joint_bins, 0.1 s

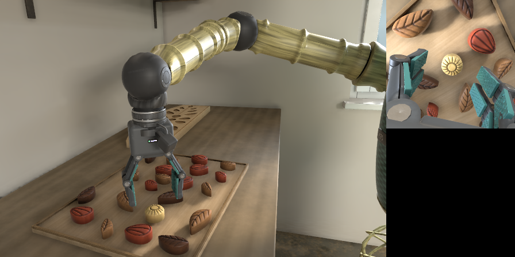R joints 107 0 76 84 109 78 -40, 684 273 71, 0 0 -100, 86 51 0, 80. Torso joints 478. Base. Camera 466 766 362, 25 -92 -29, -97 -26 -2

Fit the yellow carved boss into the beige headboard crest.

128 128 128 127 129 129 129 114 128 128 128 128
